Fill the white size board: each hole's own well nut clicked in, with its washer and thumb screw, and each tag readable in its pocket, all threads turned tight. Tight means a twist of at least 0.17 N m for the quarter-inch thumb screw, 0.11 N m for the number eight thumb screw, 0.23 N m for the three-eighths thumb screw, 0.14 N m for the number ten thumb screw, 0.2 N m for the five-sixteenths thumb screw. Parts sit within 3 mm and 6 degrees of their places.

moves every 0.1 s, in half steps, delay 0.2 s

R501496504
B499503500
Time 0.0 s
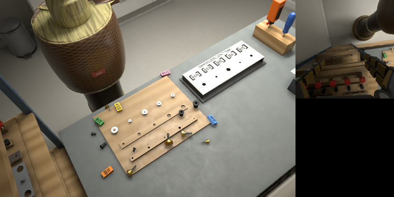C554 R333649355500600500589500545132e376507418

B496511500
B493522500
B489533499
B486543499
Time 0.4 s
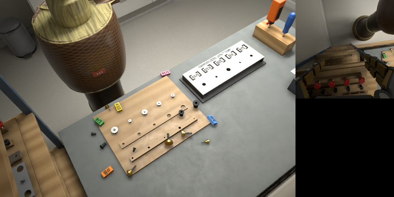C554 R334649357500600500589500545132e377507419

B483550499
B482554500
B481556500
B482555499
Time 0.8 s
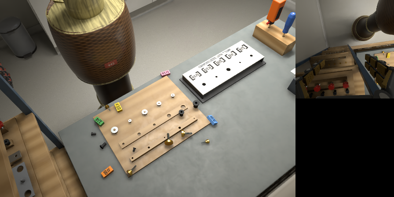C554 R348648371500600500589500545132e390506432

B483551499
B485545499
B488537500
B491526500
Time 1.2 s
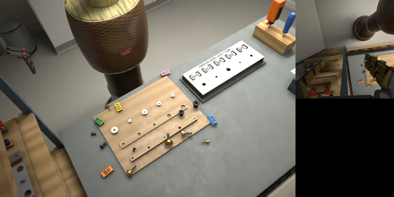C554 R364649387500600500589500545132e405507447

B495514500
hold
hold
hold
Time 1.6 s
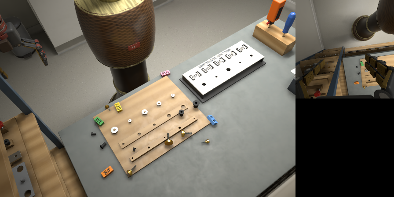C554 R371648394499600500589501545132e413507456

hold
R505494507
hold
hold
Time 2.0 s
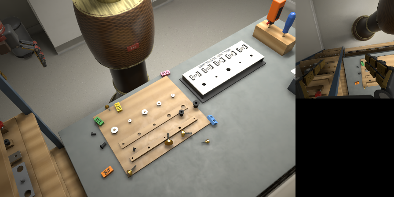C554 R370649393500600500589500545132e413507456

hold
hold
R500500502
R503508504e500514498
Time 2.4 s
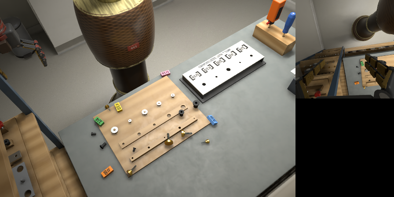C554 R370649393500600500589500545132e413507456

R503522506e500528498
R503536506e497542496
R500546502e495548493
R500552502e494552491
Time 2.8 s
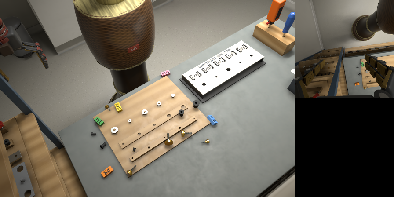C554 R370652393500600500589500545132e413509456

R500548502e497550494
R501542504e500548498
R501540504e500546498
R503542504e497546496
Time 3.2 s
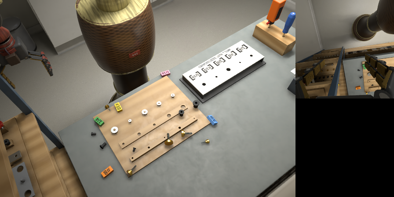C554 R370663393500600500589500545132e413519455

R500538502e497544496
R500538502e497544496
R501538504e497544496
R503536504e500542498
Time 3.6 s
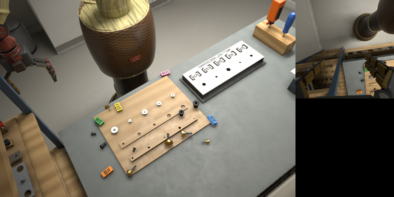C554 R370672393500600500589500545132e413528455

R503538504e500544498
R500538502e500544498
R501540504e497546496
R500538502e497544496
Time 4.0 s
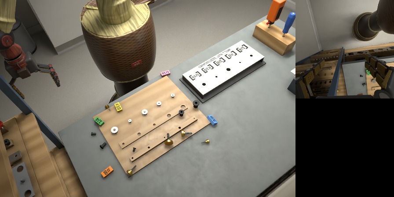C554 R370680393500600500589500545132e413536455

R500532502e500540500
R500518502e503532504
hold
hold
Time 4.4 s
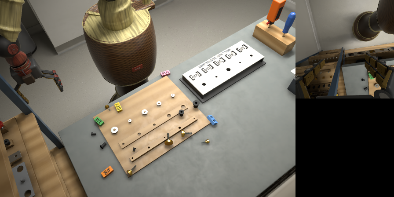C554 R370688393500600500589500545132e413545455

hold
hold
hold
R508498501500498500460
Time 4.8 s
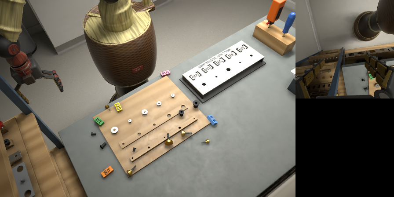C554 R370688393500600500589500545132e413546456

R518498501500492500460
R532502497500486500460
R547506492500478500500
R564510485500470500500
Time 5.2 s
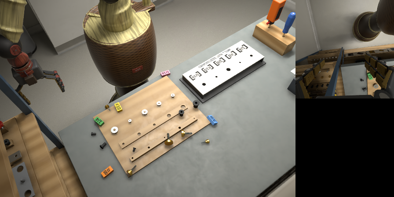C554 R372688393500600500588500548132e414546456

R579514478500460500460
R586522467500452502460
R588528456500446502460
R584534445500440500460
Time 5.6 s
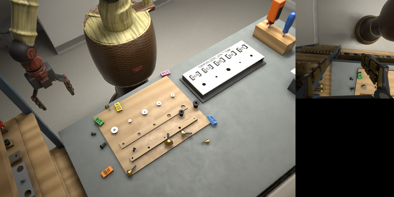C554 R386691389499600501574500567108e419546454

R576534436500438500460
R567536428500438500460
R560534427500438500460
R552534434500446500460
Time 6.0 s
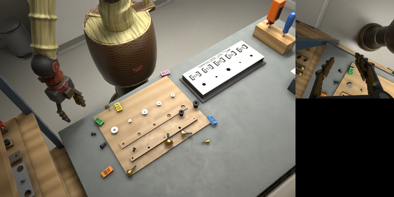C554 R402698377497600501541500591071e425550445

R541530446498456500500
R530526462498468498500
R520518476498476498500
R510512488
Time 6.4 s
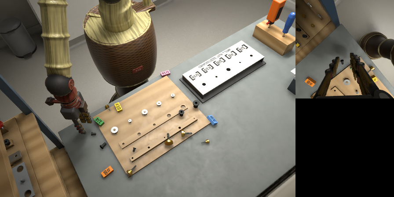C554 R412706364496600501507500600034e429558434

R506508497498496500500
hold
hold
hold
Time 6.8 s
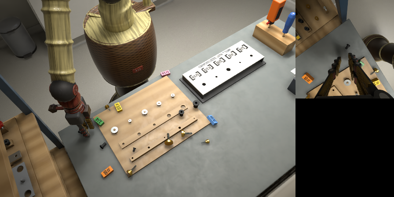C554 R414709362496600500499500600026e430560430

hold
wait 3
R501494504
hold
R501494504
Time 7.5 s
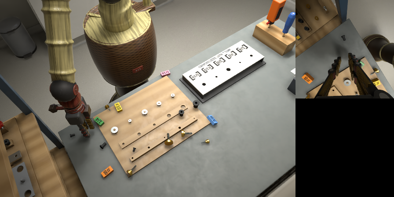C554 R414709362496600500499500600026e430561430

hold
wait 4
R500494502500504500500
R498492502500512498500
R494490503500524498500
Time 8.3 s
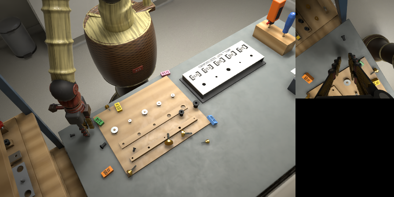C554 R414709362496600500499500600026e430560430

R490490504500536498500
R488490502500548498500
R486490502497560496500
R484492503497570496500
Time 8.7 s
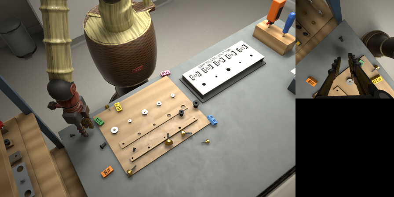C554 R413707362497600500514500599026e429560431

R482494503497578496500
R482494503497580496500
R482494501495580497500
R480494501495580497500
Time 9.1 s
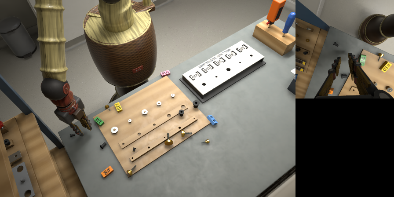C554 R410707362500600500557500582026e426560431

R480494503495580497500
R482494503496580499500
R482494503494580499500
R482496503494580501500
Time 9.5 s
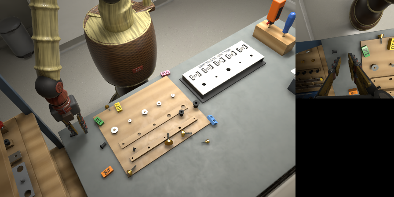C554 R406706362502600496592500539026e424559433

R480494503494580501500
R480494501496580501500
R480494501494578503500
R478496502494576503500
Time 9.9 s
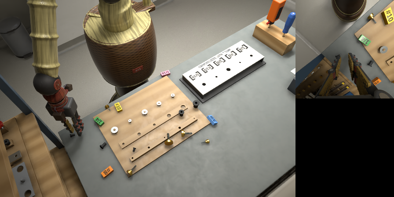C554 R402706362499600492599500484026e423558434

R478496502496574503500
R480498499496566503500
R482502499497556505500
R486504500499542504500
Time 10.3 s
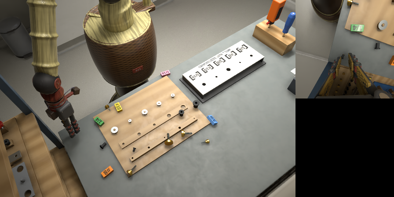C554 R397705362493599491576500436026e423558435

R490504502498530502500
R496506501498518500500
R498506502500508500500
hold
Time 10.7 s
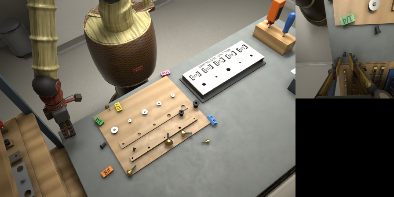C554 R394707361488599493552500415026e423560433

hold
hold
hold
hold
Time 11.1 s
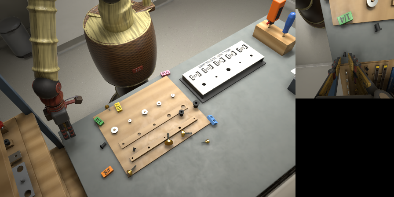C554 R394708361488599493549500413026e422561432

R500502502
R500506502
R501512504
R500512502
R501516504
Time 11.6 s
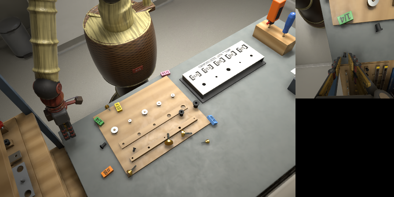C554 R394709361488599493549500413026e422561432

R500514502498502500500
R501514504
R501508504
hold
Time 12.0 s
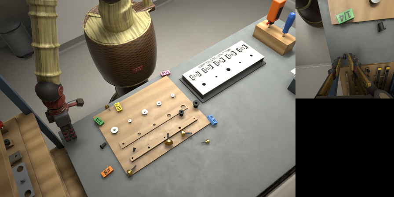C554 R394713361488599493549500413026e422563430

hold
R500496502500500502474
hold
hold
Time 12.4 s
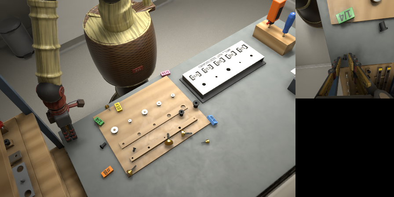C554 R394714361488599493549500413026e422564430

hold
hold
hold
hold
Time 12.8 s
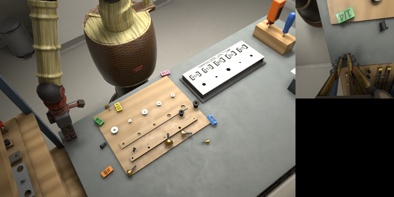C554 R394714361487599493549500413014e422564430

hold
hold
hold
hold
